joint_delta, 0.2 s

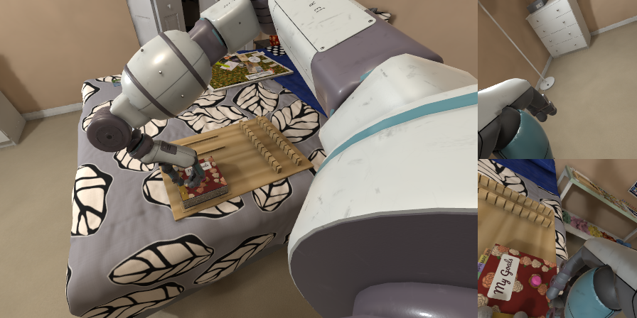R joints -37 129 47 114 105 -96 -161, 545 -345 797, -2 -1 -100, -81 -59 2, 11, tips 22 43 152, 34 73 154, 9 75 154. L joints 91 44 -23 104 49 -104 27, 788 339 1074, 0 0 -100, -100 0 0, 119, tips 22 14 152, 30 -130 154, 6 -130 154. Torso joints 345. Base. Head -60 45. Camera 202 -70 1298, 35 -61 -71, -87 -50 0

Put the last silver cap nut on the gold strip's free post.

R484529502504474509477489t502516495i498492497m500491496 L499500500500500501500500 B500500500 E501500
